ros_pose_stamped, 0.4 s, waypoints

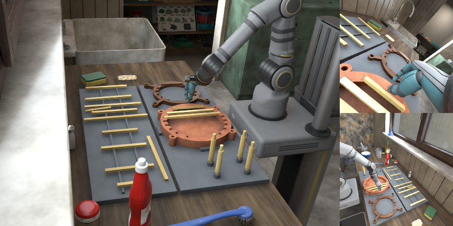R 358 -87 81, 16 0 -99, 0 -100 0, 6, tips 13 26 104, 13 53 105, 5 36 62. Base. Camera 793 1138 779, -25 -82 -51, -97 25 6
pose: {position: {x: 0.3585, y: -0.0866, z: 0.0812}, orientation: {x: 0.997, y: -0.002, z: 0.080, w: 0.002}}
gripper: {position: 0.0064}
thumb: {thumb_x: 0.0128, thumb_y: 0.0258, thumb_z: 0.1044}
index: {index_x: 0.0127, index_y: 0.0533, index_z: 0.1053}
middle: {middle_x: 0.0049, middle_y: 0.0362, middle_z: 0.0623}
base: {forward: 0.0000, left: 0.0000, turn_left: 0.000}

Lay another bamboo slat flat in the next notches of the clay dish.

pose: {position: {x: 0.3572, y: -0.0841, z: 0.0691}, orientation: {x: 0.997, y: -0.002, z: 0.080, w: 0.002}}
gripper: {position: 0.0063}
thumb: {thumb_x: 0.0130, thumb_y: 0.0260, thumb_z: 0.1044}
index: {index_x: 0.0133, index_y: 0.0524, index_z: 0.1052}
middle: {middle_x: 0.0047, middle_y: 0.0364, middle_z: 0.0616}
